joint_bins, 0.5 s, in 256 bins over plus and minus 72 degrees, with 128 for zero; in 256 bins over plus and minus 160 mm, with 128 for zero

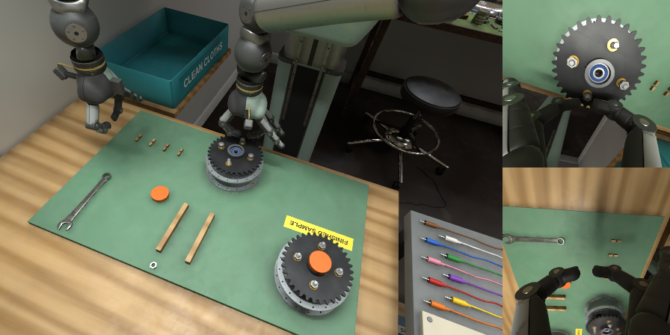R joints 111 63 -122 108 -74 5 -55, 474 -382 140, 0 1 -100, -99 -14 0, 16, tips 0 -18 128, 23 102 129, 0 16 131, -23 100 131. L joints 101 -7 -111 109 -66 3 -49, 344 -88 107, 0 0 -100, 28 -96 0, 15, tips 0 17 129, 23 -98 133, 0 -15 130, -23 -99 132. Torso joints 762. Base. Camera 869 65 626, -64 -15 -76, -34 94 10

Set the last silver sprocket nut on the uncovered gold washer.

110 101 139 106 133 129 196 33 128 128 128 128 128 128 128 128 128 128 128 128 132 158 126 143 126 127 132 30 128 128 128 128 129 129 128 128 128 128 126 127 128 128 128 128
